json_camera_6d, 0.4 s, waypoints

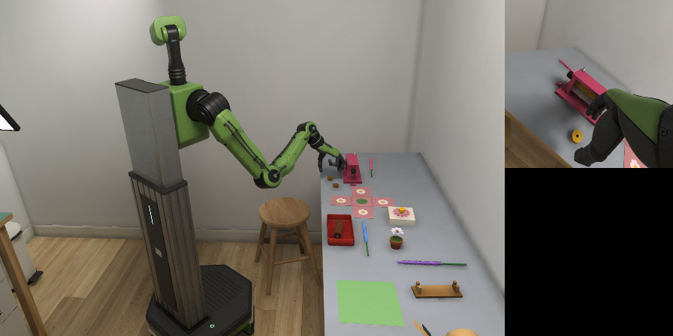R 347 4 1821, 6 90 43, 100 -5 -4, 65, tips 15 7 124, 24 87 125, 6 87 125, -10 40 66. Base. Camera 872, -6 -90 -43
{"arm": {"position": [0.347, 0.004, 1.821], "rotation": [0.018, -0.434, 0.901, 0.998, -0.049, -0.044], "gripper": 0.065, "thumb": [0.015, 0.007, 0.124], "index": [0.024, 0.087, 0.125], "middle": [0.006, 0.087, 0.125], "ring": [-0.010, 0.040, 0.066]}, "base": [0.000, 0.000, 0.000]}

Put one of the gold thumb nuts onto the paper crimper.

{"arm": {"position": [0.347, 0.009, 1.824], "rotation": [0.014, -0.434, 0.901, 0.998, -0.051, -0.040], "gripper": 0.061, "thumb": [0.015, 0.011, 0.124], "index": [0.024, 0.082, 0.125], "middle": [0.006, 0.083, 0.125], "ring": [-0.010, 0.040, 0.066]}, "base": [0.000, 0.000, 0.000]}
